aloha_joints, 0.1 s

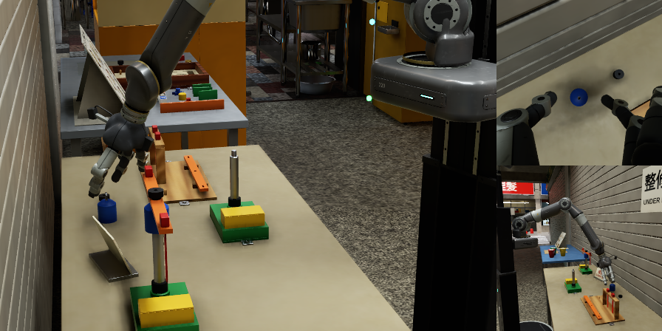R joints 37 62 -11 85 28 10 70, 564 -520 99, 27 -33 -90, -79 -62 0, 82, tips 0 -53 176, 30 125 157, 0 51 178, -30 125 157. Torso joints 883. Base. Camera 1268 1161 714, -52 -80 -31, -84 55 -1
[0.652, 1.088, -0.185, 1.488, 0.492, 0.182, 1.214, 0.54, 0.000, -0.053, 0.176, 0.030, 0.125, 0.157, 0.000, 0.051, 0.178, -0.030, 0.125, 0.157, 0.883, 0.000, 0.000, 0.000]

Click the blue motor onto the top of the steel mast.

[0.655, 1.101, -0.180, 1.480, 0.495, 0.175, 1.214, 0.51, 0.000, -0.049, 0.176, 0.030, 0.125, 0.157, 0.000, 0.047, 0.178, -0.030, 0.124, 0.158, 0.883, 0.000, 0.000, 0.000]
